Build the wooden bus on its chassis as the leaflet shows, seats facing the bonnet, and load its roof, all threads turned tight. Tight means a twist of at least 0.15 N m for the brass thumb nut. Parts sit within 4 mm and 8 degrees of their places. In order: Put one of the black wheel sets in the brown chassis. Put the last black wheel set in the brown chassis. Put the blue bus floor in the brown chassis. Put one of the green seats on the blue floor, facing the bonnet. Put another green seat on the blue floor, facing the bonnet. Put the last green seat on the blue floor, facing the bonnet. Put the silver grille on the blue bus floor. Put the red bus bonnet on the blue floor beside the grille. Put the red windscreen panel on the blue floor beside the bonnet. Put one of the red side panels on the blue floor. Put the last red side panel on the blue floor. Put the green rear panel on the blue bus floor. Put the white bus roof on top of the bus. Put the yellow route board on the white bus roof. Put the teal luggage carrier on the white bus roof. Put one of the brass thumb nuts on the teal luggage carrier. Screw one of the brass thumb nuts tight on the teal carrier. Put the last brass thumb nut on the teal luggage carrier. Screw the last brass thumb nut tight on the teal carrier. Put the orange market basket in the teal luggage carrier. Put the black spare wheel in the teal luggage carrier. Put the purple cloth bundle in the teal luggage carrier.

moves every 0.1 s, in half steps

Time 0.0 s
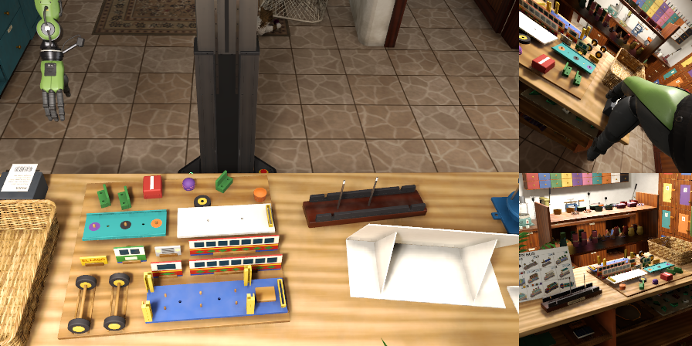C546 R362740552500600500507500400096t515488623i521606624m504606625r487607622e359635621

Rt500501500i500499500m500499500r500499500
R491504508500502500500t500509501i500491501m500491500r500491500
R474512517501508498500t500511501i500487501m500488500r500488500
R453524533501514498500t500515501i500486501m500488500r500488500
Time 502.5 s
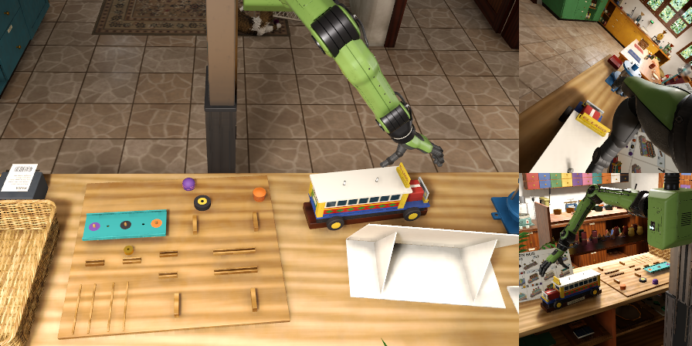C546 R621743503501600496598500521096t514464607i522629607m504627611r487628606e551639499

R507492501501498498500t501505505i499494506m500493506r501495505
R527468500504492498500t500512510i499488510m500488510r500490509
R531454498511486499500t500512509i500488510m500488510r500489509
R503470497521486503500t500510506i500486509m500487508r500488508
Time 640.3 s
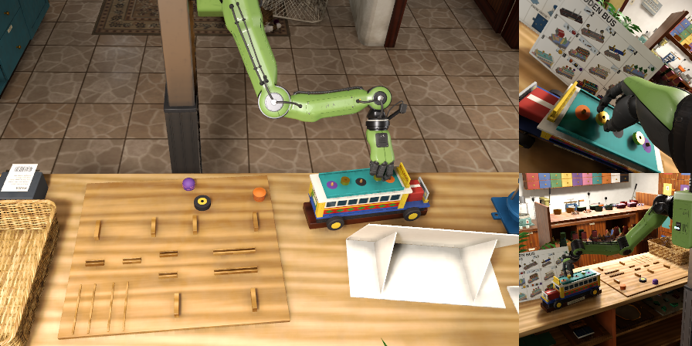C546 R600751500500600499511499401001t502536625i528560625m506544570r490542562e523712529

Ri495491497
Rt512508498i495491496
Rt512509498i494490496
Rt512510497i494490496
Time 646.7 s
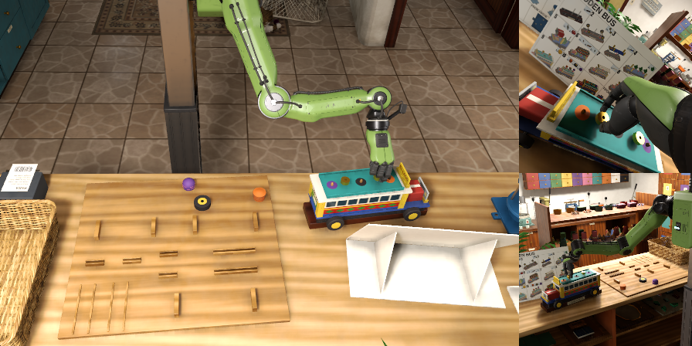C546 R600751499500600499511499401008t510531625i520564625m506544570r490542562e523712529

Rt510513496i496488496
Rt508514496
Rt502500500i498501500
Rt501497499i499504500
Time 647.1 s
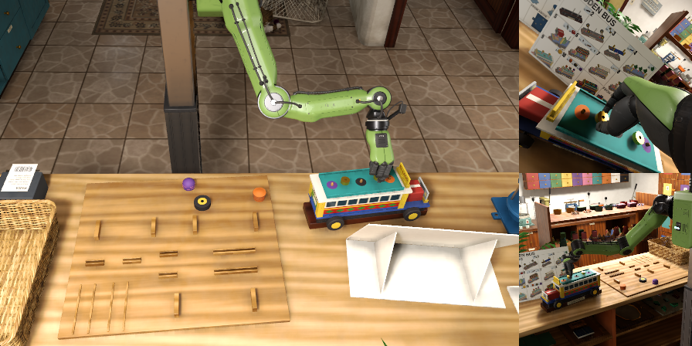C546 R600751499500600499511499401010t516530625i516565625m506544570r490542562e523712529

Rt500496500i500505500
Rt496498500i503503500
Rt490500500i509500500
Rt486505500i513496500
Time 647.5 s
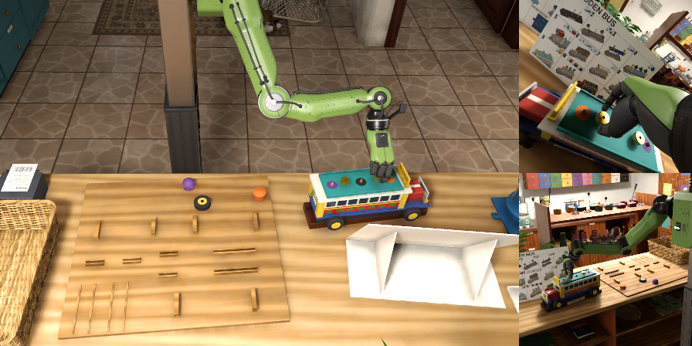C546 R600751500500600499511499401014t509527625i521569625m506544570r490542562e523712529

Rt487507500i512494500
Rt494508499i506492499
Rt503511499i499490498
Rt509513499i494487497
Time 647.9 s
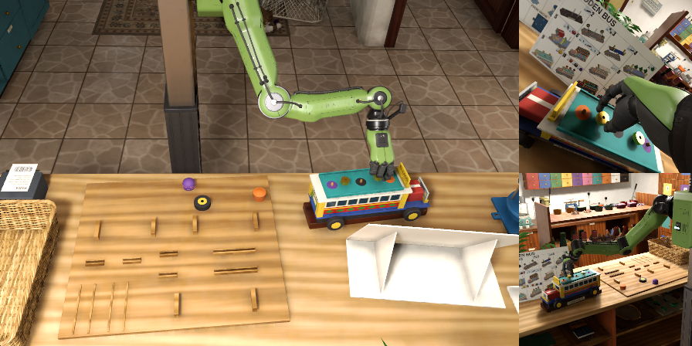C546 R600751500500600499511499401001t502536625i529559624m506544570r490542562e523712529

Rt512509500
Ri495492497
Rt511507499i495492497
Rt511508497i494492496
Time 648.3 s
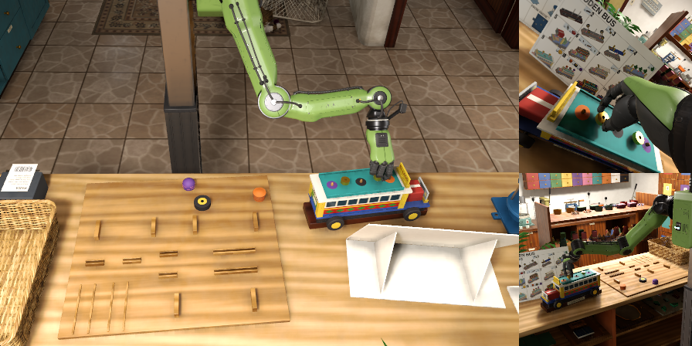C546 R600751500500600499511499401003t505535626i526561625m506544570r490542562e523712529

Rt511509497i494491496
Rt512510496i494491496
Ri494490496
Rt511512496
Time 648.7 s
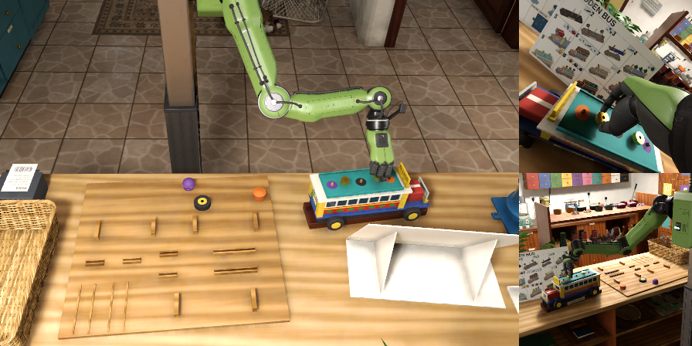C546 R600751499500600499511499401008t511531625i519564625m506544570r490542562e523712529

Ri497488496
Rt504500500i497501500
Rt502498500i498503500
Rt501496499i499505500
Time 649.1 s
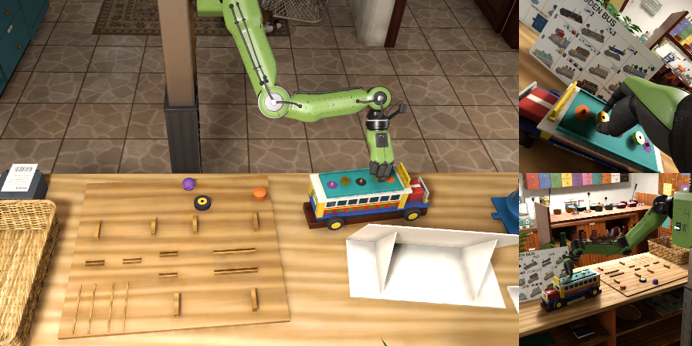C546 R600751500500600499511499401011t515529625i515566625m506544570r490542562e523712529

Rt499497499i501504500
Rt493499500i507501500
Rt488503500i512497500
Rt486507500i514494500
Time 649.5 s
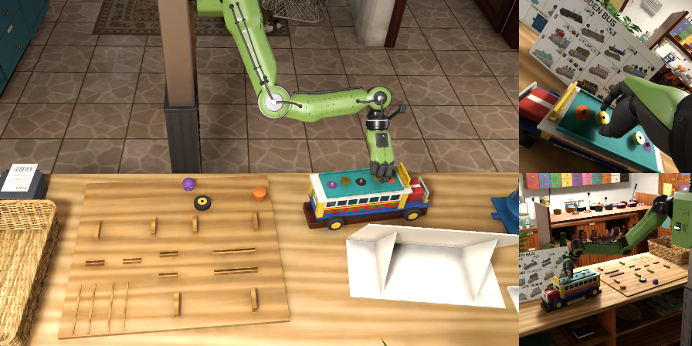C546 R600751500500600499511499401013t507528625i525567625m506544570r490542562e523712529

Rt491508500i509493500
Rt499509500i501491499
Rt507512499i495488497
Rt510513498i493487496
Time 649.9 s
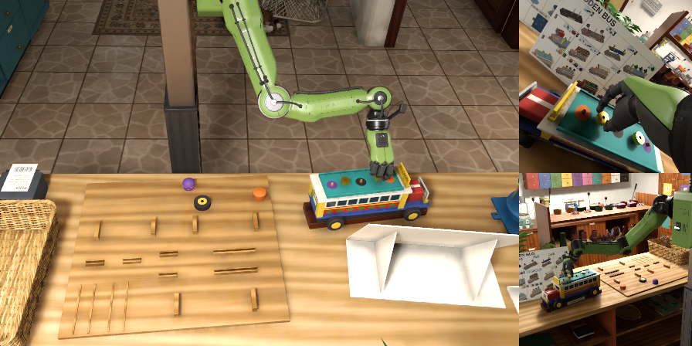C546 R600751500500600499511499401000t502536625i529559625m506544570r490542562e523712529

Rt511508499i495491497
Ri495492497
Rt511508498i494492497
Rt512509498
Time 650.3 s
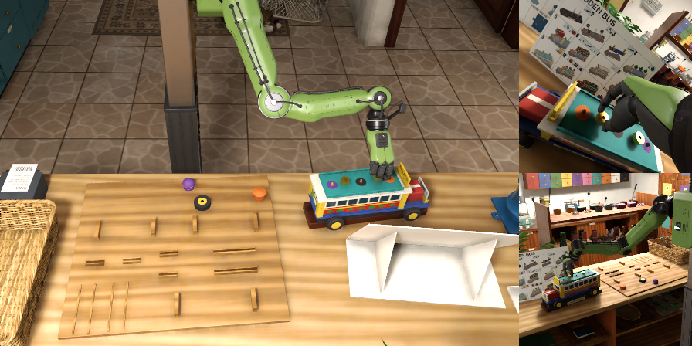C546 R600751500500600499511499401003t504535625i526561625m506544570r490542562e523712529

Rt512510497i494491496
Rt512511496i494490496
Rt512512496
Ri496488496
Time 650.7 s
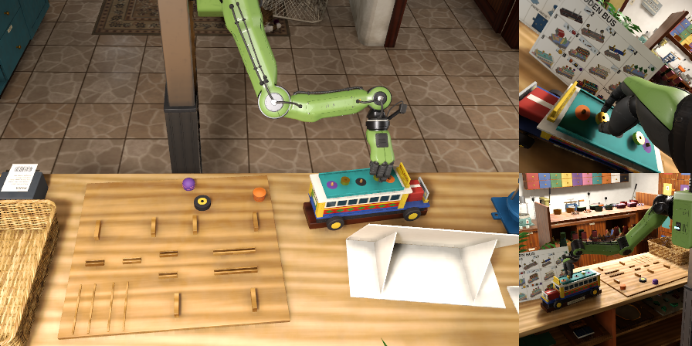C546 R600751499500600499511499401009t512530625i518564625m506544570r490542562e523712529

Rt509514496
Rt503500500i497502500
Rt502497499i499505500
Rt500497499i500505500
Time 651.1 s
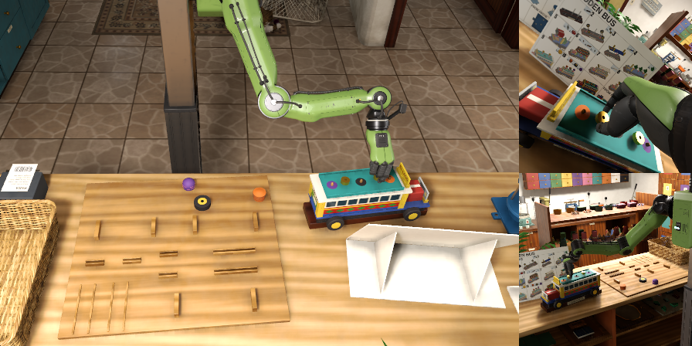C546 R600751500500600499511499401013t516528625i515568625m506544570r490542562e523712529

Rt496498500i505503500
Rt489501500i510499500
Rt486505500i514495500
Rt488507500i511493500
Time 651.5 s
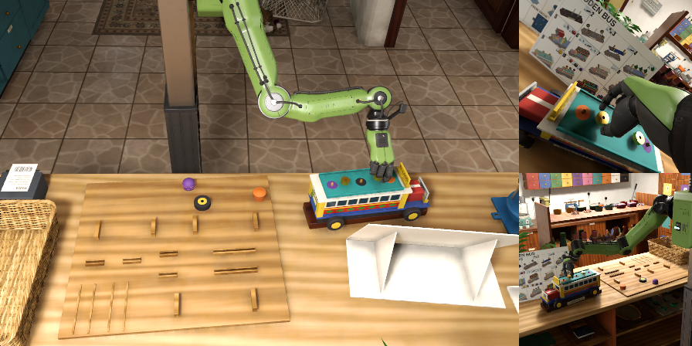C546 R600751500500600499511499401011t503529625i528566625m506544570r490542562e523712529

Rt496509500i504492499
Rt505512499i497489498
Rt510514498i494487497
Rt511509499i494490497
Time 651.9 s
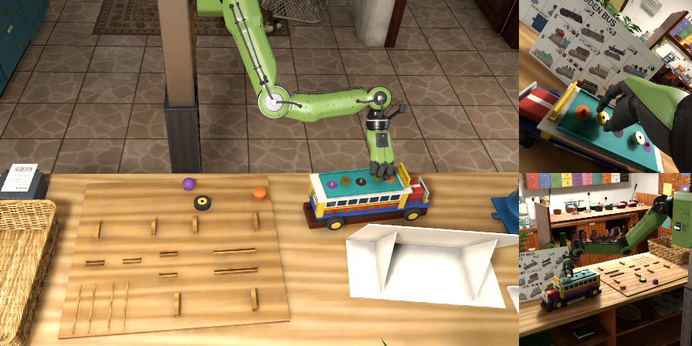C546 R600751500500600499511499401001t502536625i529560625m506544570r490542562e523712529

Rt511508499
Ri494491497
Rt512509498
Rt512510497i494491496
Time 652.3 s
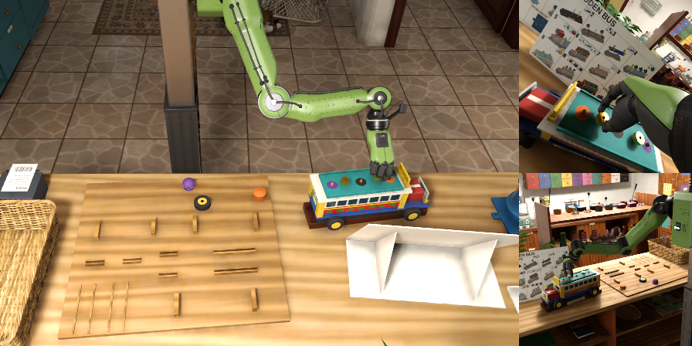C546 R600751499500600499511499401004t504534625i525561626m506544570r490542562e523712529

Rt513511497i494491496
Rt513512496i494490496
Ri496489496
Rt510514495i497488496
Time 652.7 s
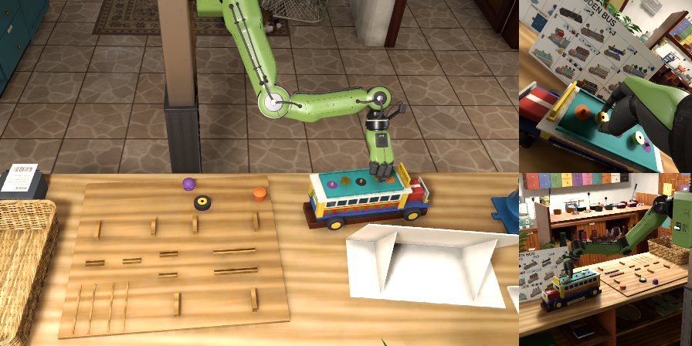C546 R600751499500600499511499401009t512530625i518565625m506544570r490542562e523712529

Rt504501499i497500499
Rt502498500i498503500
Rt501497500i499504500
Rt499498500i503503500
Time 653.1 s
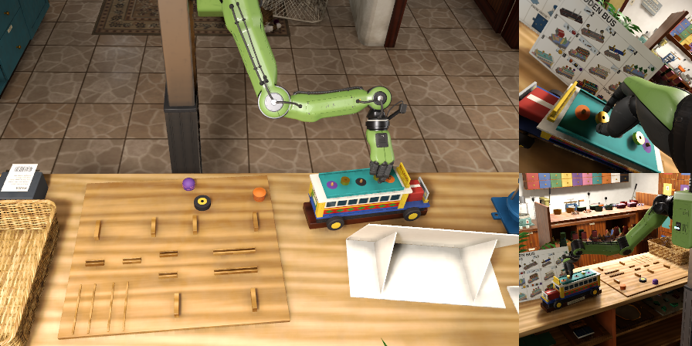C546 R600751500500600499511499401014t515527625i515568625m506544570r490542562e523712529

Rt493500500i508501500
Rt487504500i513497500
Rt486507500i513494500
Rt492508499i507492499
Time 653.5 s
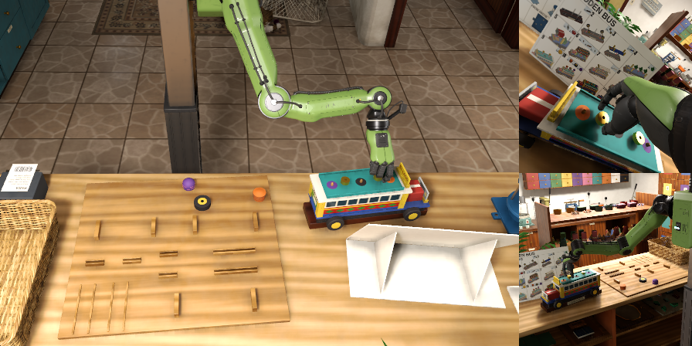C546 R600751500500600499511499401009t501531625i529565625m506544570r490542562e523712529

Rt501510499i500490499
Rt508512498i494488497
Rt510512499i494488497
Rt511508499i494491497
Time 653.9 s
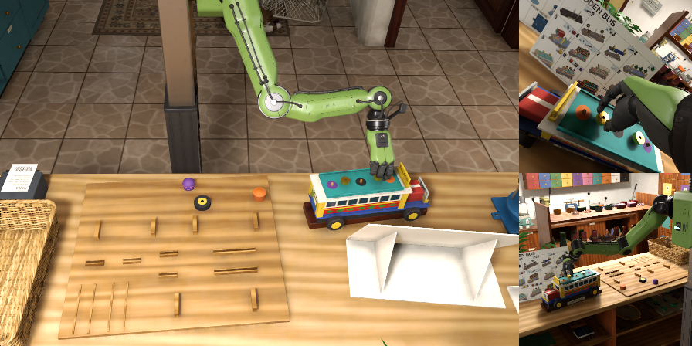C546 R600751500500600499511499401001t502536625i528560625m506544570r490542562e523712529

Rt511508499
Rt512508498i495491496
Rt512509497i495491496
Ri494490496
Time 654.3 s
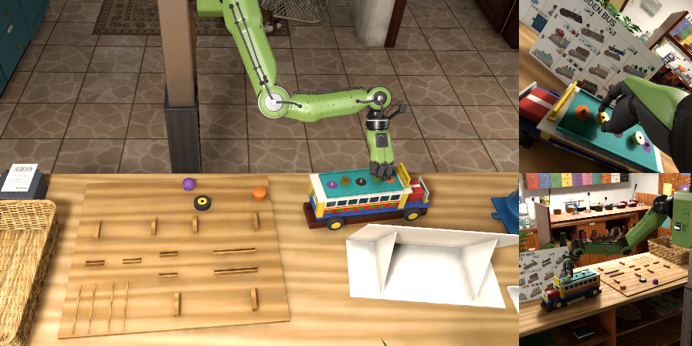C546 R600751499500600499511499401006t507533625i524563625m506544570r490542562e523712529

Rt511511496i494490496
Rt511512496i495489496
Rt509513496i496488496
Rt508514496
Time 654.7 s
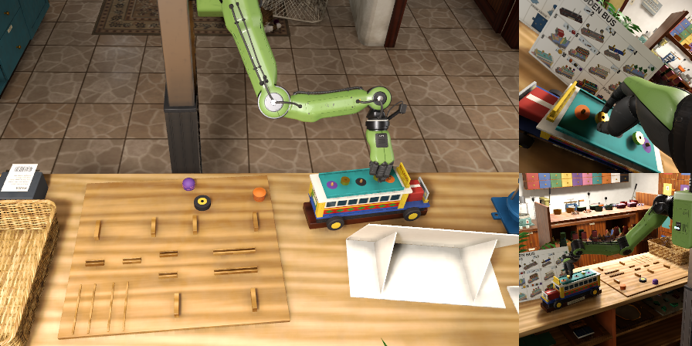C546 R600751499500600499511499401009t514531625i517564625m506544570r490542562e523712529

Rt502499500i498502500
Rt500496500i499505500
Rt499496500i501505500
Rt494498500i506503500
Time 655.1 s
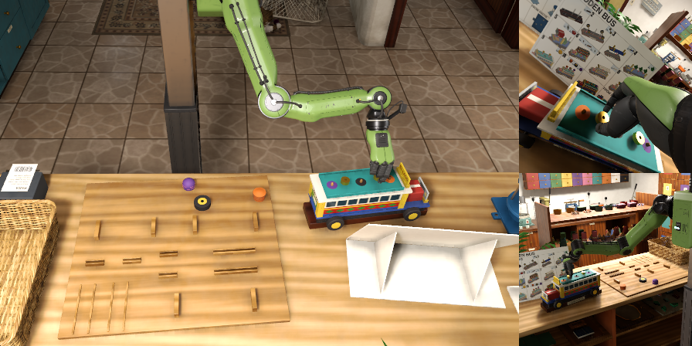C546 R600751500500600499511499401015t515527625i516569625m506544570r490542562e523712529

Rt488502500i511498500
Rt486506500i514494500
Rt490508500i510493500
Rt498509499i503492499
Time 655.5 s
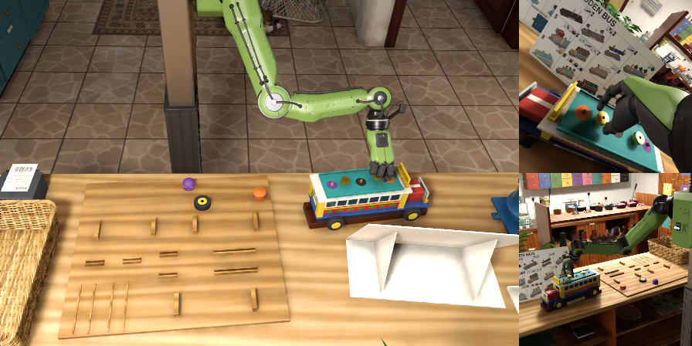C546 R600751500500600499511499401006t501532625i530563625m506544570r490542562e523712529

Rt506512499i496489498
Rt509513498i493487497
Rt511508499i495491497
Ri495492497
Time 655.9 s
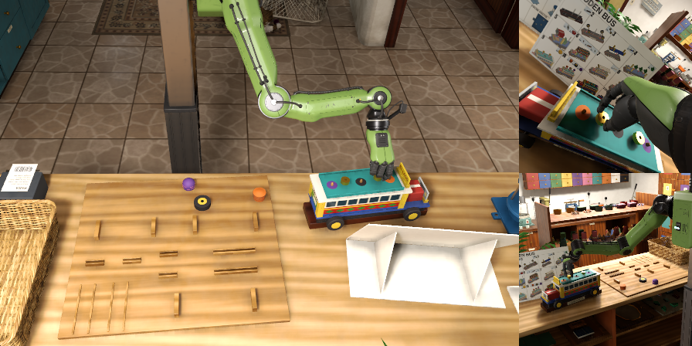C546 R600751500500600499511499401001t503536625i527560625m506544570r490542562e523712529

Rt511508498
Rt511509498i494492497
Rt512509497i494491496
Rt512510497i494491496
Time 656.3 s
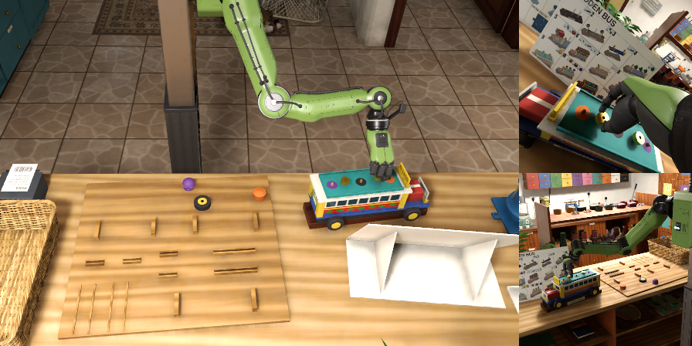C546 R600751500500600499511499401005t507533625i523562625m506544570r490542562e523712529

Rt512512496i495490496
Ri495489496
hold
Rt503500499i497501500
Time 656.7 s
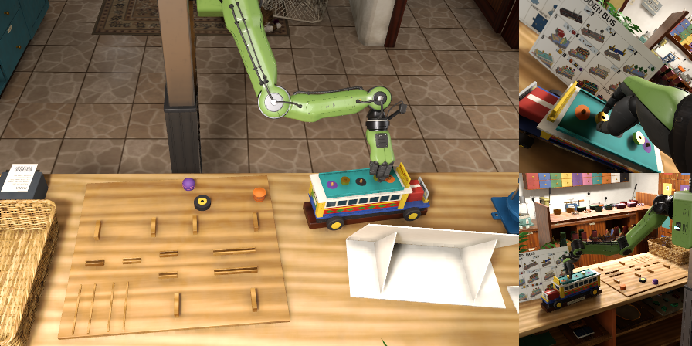C546 R600751499500600499511499401009t515530625i515565625m506544570r490542562e523712529

Rt501497499i499504500
Rt501496499i500505500
Rt497498500i504503500
Rt491501500i509500500
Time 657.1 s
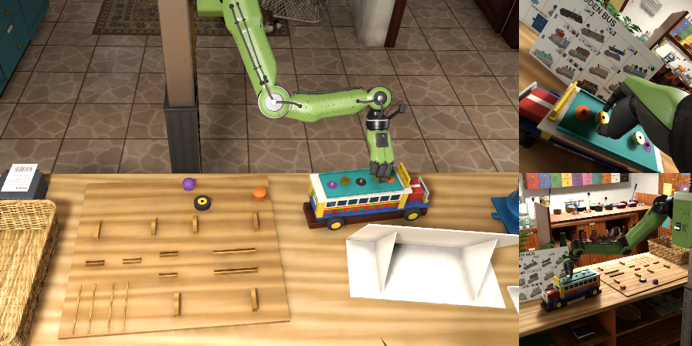C546 R600751500500600499511499401015t514526625i517569625m506544570r490542562e523712529

Rt486505500i513496500
Rt487507500i512494500
Rt494508500i506493499
Rt503510499i499490498
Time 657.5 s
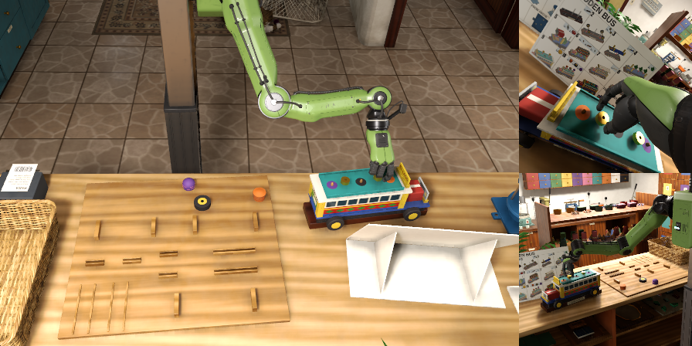C546 R600751500500600499511499401004t500534625i530562625m506544570r490542562e523712529

Rt509513499i494487497
Rt511509500i494490498
Rt511508499
Ri495491497
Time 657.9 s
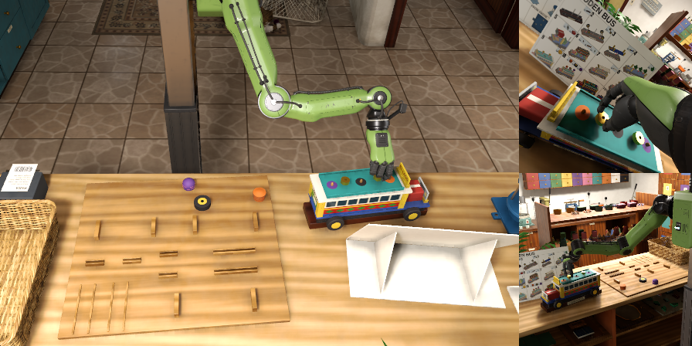C546 R600751500500600499511499401002t504535625i527560625m506544570r490542562e523712529

Rt511509497i495491496
Rt512509497i494491496
Rt512510497i494491496
Rt512511496i494490496
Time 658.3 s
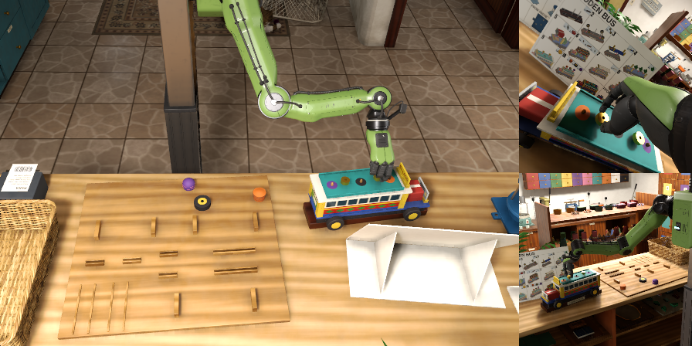C546 R600751499500600499511499401007t508532625i522563625m506544570r490542562e523712529

Rt512513496i495489496
Ri496488496
Rt505501500i497500500
Rt503499500i499503500
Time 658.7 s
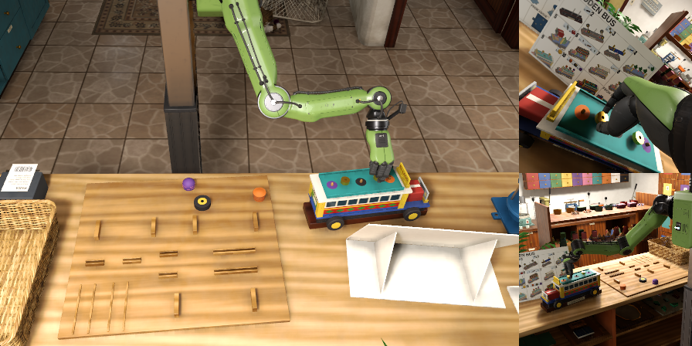C546 R600751499500600499511499401011t515529625i515566625m506544570r490542562e523712529

R502500501t502497500i500504500
Rt499498499i501503499
Rt493499500i506501500
Rt487503500i512497500
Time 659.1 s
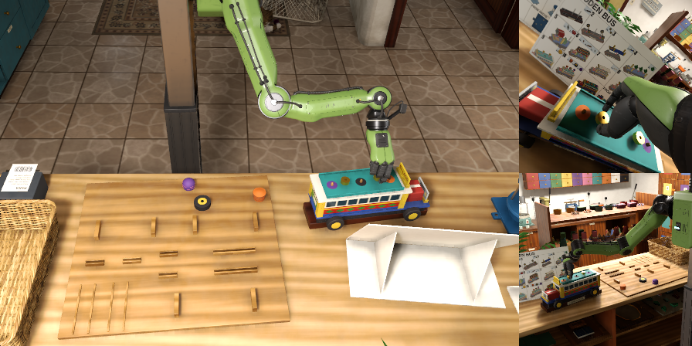C546 R600751500500600499511499401015t511527625i519569625m506544570r490542562e523712529

Rt486506500i514494500
Rt491508500i509493500
Rt500510499i501492499
Rt507512499i495489498
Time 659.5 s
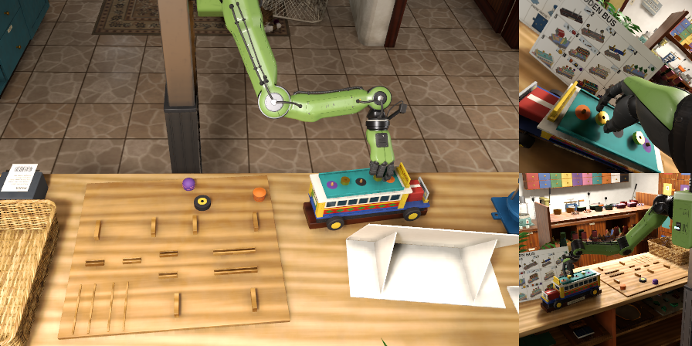C546 R600751500500600499511499401002t501535625i530561625m506544570r490542562e523712529

Rt510513498i493487496
Rt511508499i494490497
Rt512508499i495491497
Rt512508498i495491496
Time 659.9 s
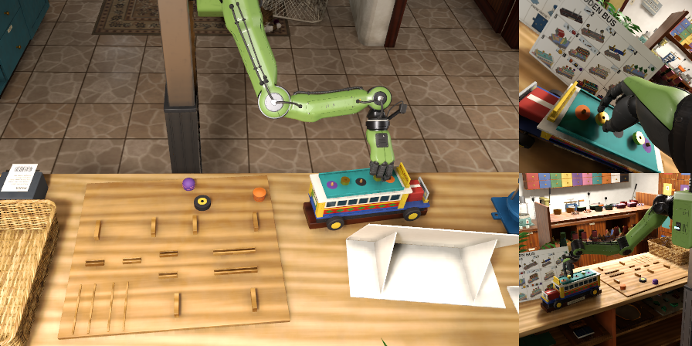C546 R600751499500600499511499401004t504534625i527561625m506544570r490542562e523712529

Rt512509497i494491496
Rt512510497i494490496
Rt512511496i494489496
Rt510513496i495489496
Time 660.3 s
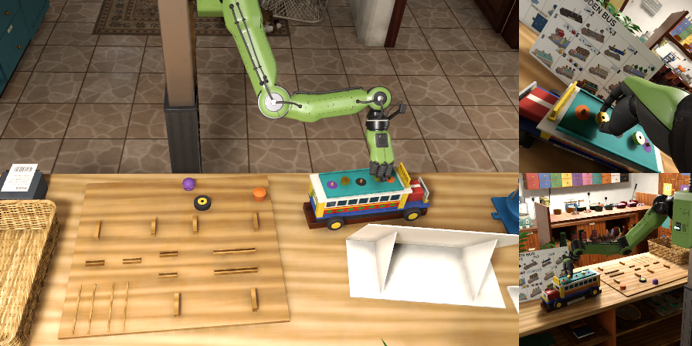C546 R600751499500600499511499401008t511531625i520564625m506544570r490542562e523712529

Rt509514496i496488496
Rt507514496
Rt502499500i499501500
Rt501496499i500504500
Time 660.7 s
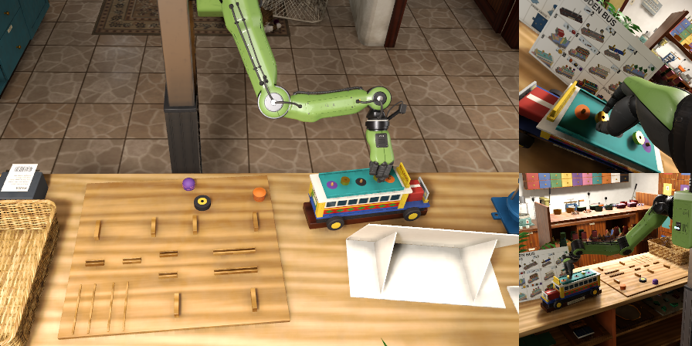C546 R600751499500600499511499401011t516529625i515566625m506544570r490542562e523712529

Rt499496499i500505500
Rt495498500i504503500
Rt489501500i510499500
Rt486505500i514495500
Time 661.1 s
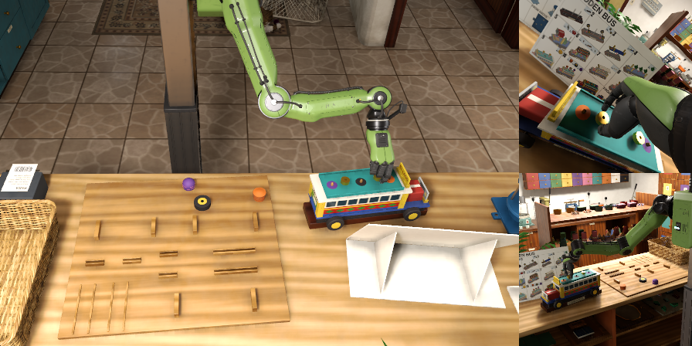C546 R600751500500600499511499401014t508527625i522569625m506544570r490542562e523712529

Rt488507500i512493500
Rt496509500i504492499
Rt505511499i497489498
Rt510513498i493487496
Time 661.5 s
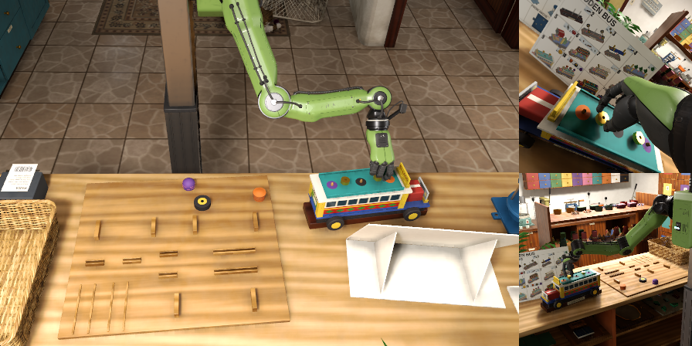C546 R600751500500600499511499401001t502536625i529560624m506544570r490542562e523712529

Rt511508499i494491497
hold
Rt511508499i495492497
Rt511509498i495492497
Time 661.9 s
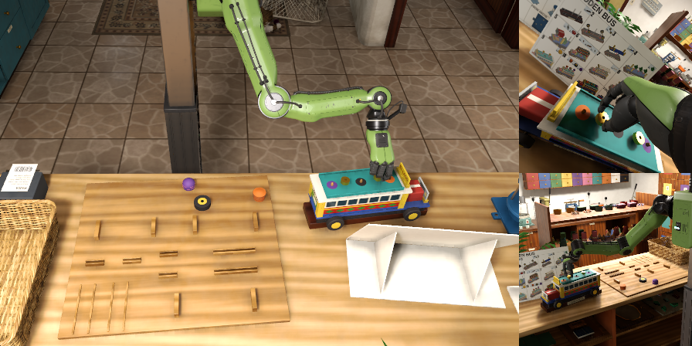C546 R600751500500600499511499401003t505535625i526561625m506544570r490542562e523712529

Rt511509497i494491496
Rt511510496i494490496
Rt511511496i495490496
Rt510513496i496489496
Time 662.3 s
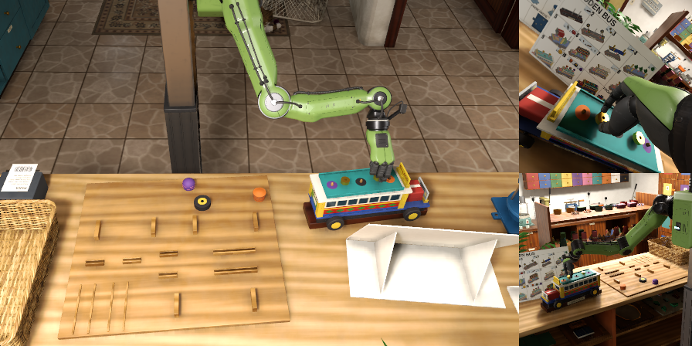C546 R600751499500600499511499401008t512531625i519564625m506544570r490542562e523712529

Rt509514496
Rt503500500i497501500
Rt501497499i498503500
Rt501496499i499505500
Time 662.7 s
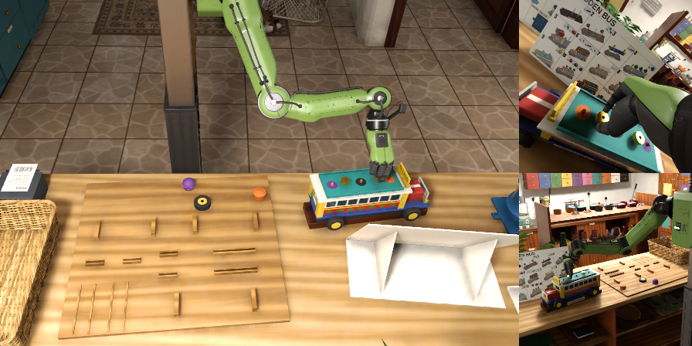C546 R600751500500600499511499401011t515529625i515566625m506544570r490542562e523712529

Rt498497500i502503500
Rt492500500i508501500
Rt487504500i513496500
Rt486507500i513494500
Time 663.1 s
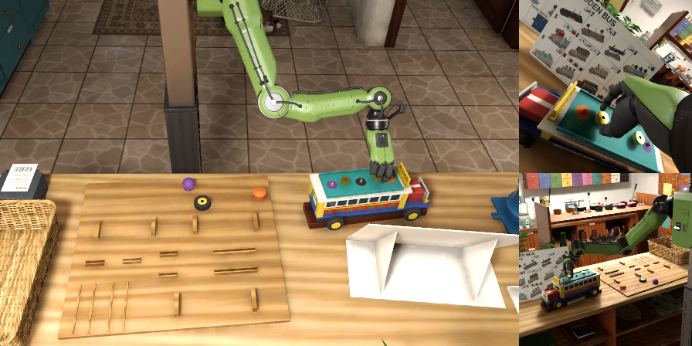C546 R600751500500600499511499401012t505529625i526567625m506544570r490542562e523712529

Rt492508500i507493500
Rt501510500i500491499
Rt509513499i495488497
Rt510512498i494488496
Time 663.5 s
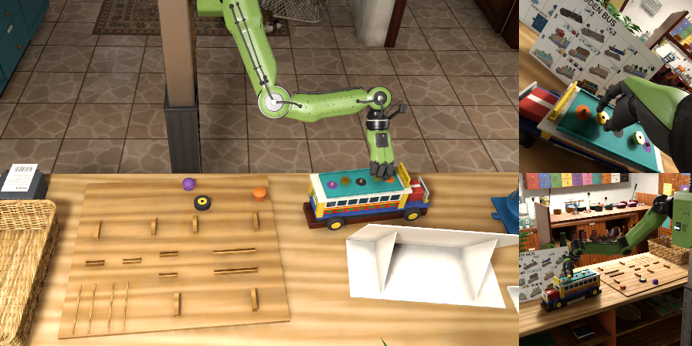C546 R600751500500600499511499401000t502537625i529559625m506544570r490542562e523712529

Rt511508499i495491497
Ri495492497
Rt511507498i494492497
Rt512508497i494491496
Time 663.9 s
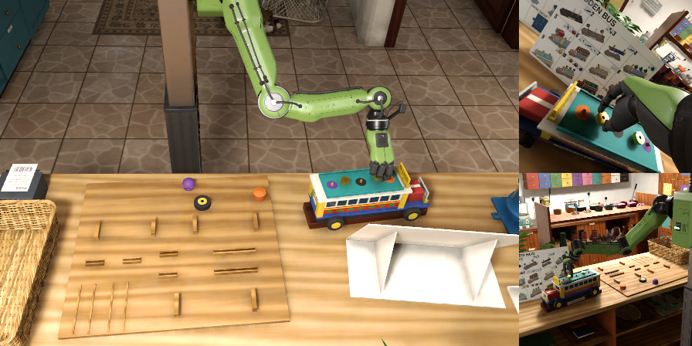C546 R600751500500600499511499401004t505534625i525562625m506544570r490542562e523712529

Rt513509497i494491496
Ri494490496
Rt512512496i495489496
Ri496488497
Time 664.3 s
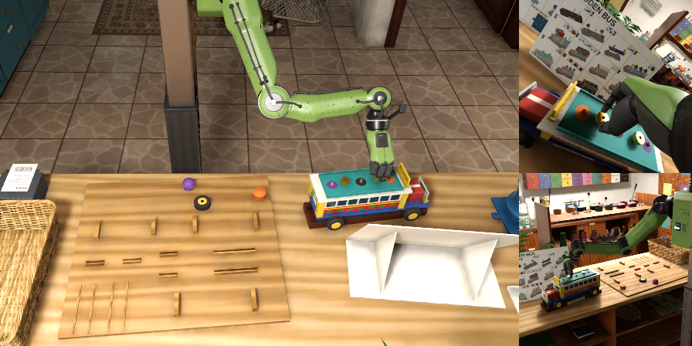C546 R600751499500600499511499401009t511531625i519564625m506544570r490542562e523712529

hold
Rt503499500i498502500
Rt502496500i499505500
Rt500497499i501504499
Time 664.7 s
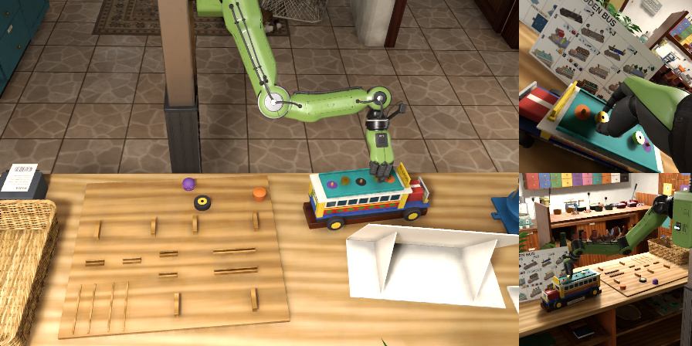C546 R600751500500600499511499401014t516528625i515568625m506544570r490542562e523712529

Rt495499499i506502499
Rt488502500i511498500
Rt485506500i513495500
Rt489508500i509493500
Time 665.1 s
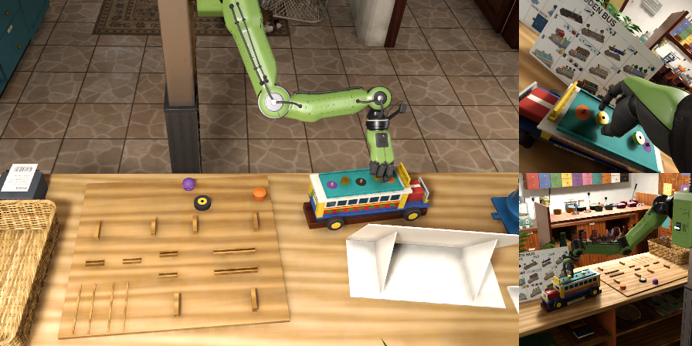C546 R600751500500600499511499401012t505529625i526567625m506544570r490542562e523712529

Rt498509500i503492499
Rt506511499i496489498
Rt510513499i494487497
Rt511509499i494490497
